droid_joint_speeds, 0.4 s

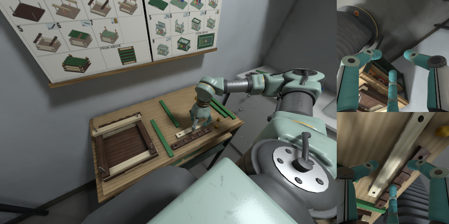R joints 90 81 -105 124 -126 93 21, 342 -412 192, 0 0 -100, -99 11 0, 64, tips 0 -40 147, 34 20 146, -35 20 146. L joints 122 88 -115 134 133 -114 -23, 300 401 297, 0 0 -100, 29 96 0, 49, tips 0 33 147, 28 -17 146, -28 -16 147. Torso joints 427. Base. Head -34 46. Camera 90 -46 714, 57 -39 -72, -57 -82 0

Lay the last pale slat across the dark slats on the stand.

[-0.03, -0.01, -0.01, 0.01, -0.01, -0.03, 0.04, 0.58, 0.000, 0.010, 0.000, -0.009, -0.006, 0.000, 0.008, -0.006, 0.000, 0.00, 0.00, 0.00, 0.00, 0.00, 0.00, 0.00, 0.65, 0.000, 0.000, 0.000, 0.000, 0.000, 0.000, 0.000, 0.000, 0.000, 0.000, 0.000, 0.000, 0.000, 0.00, 0.00]
